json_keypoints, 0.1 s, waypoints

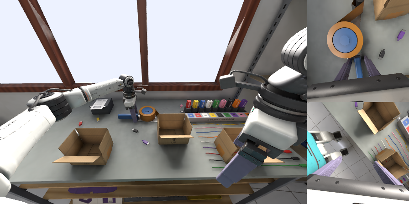R 352 -125 210, 0 0 -100, 88 -47 0, 128. L 587 301 19, 3 -9 -100, -94 -34 0, 50. Base. Head 19 34. Camera 153 29 485, 78 27 -57, 33 -95 0
{"right": {"points": [351.8, -125.3, 330.2, 286.4, -90.2, 210.4, 417.1, -159.6, 210.1]}, "left": {"points": [582.9, 311.1, 138.9, 554.1, 288.8, 19.3, 619.7, 312.9, 19.5]}, "base": [0.0, 0.0, 0.000], "head": [0.332, 0.602]}

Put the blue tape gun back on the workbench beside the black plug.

{"right": {"points": [352.6, -123.9, 329.8, 287.4, -89.5, 209.6, 418.0, -159.1, 210.0]}, "left": {"points": [582.0, 311.2, 169.0, 554.1, 288.6, 49.2, 619.7, 312.7, 49.8]}, "base": [-0.1, 0.1, 0.000], "head": [0.330, 0.602]}
